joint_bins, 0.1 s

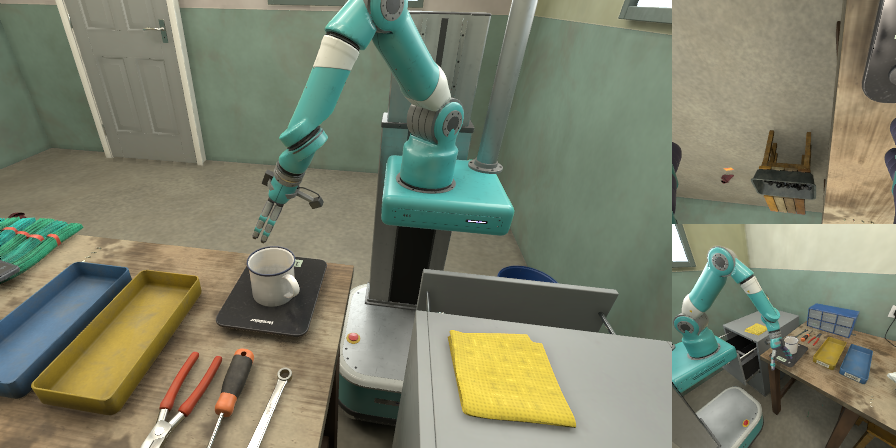R joints 48 34 118 -65 32 -3, 254 -347 84, -17 -40 -90, 99 -6 -15, 106, tips 0 -64 122, 10 63 124, -10 62 123. Torso joints 484. Camera 947 -93 512, -84 -13 -52, -16 99 2

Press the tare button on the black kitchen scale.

131 119 131 135 131 116 255 128 128 128 128 128 128 128 128 128 128
